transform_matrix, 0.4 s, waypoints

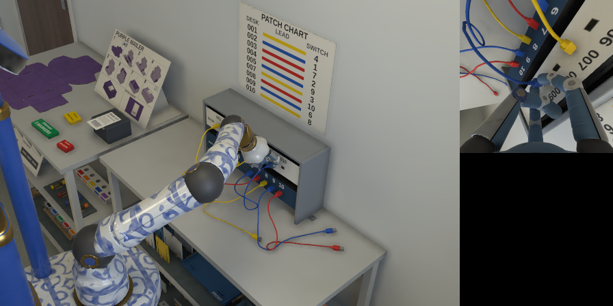R 683 112 195, 58 5 -81, 80 12 59, 20, tips 0 28 100, 13 3 143, -12 3 143. Base. Camera -183 -1025 1291, 43 68 -59, 85 -53 0
matrix: -0.128 0.802 0.584 0.683 0.991 0.119 0.055 0.112 -0.025 0.586 -0.810 0.195; gripper: 0.020; thumb: 0.000 0.028 0.100; index: 0.013 0.003 0.143; middle: -0.012 0.003 0.143
base: 0.000 0.000 0.000

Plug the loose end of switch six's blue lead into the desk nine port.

matrix: -0.139 0.797 0.587 0.688 0.990 0.121 0.070 0.113 -0.015 0.591 -0.806 0.196; gripper: 0.005; index: -0.002 0.001 0.136; middle: 0.003 0.002 0.136
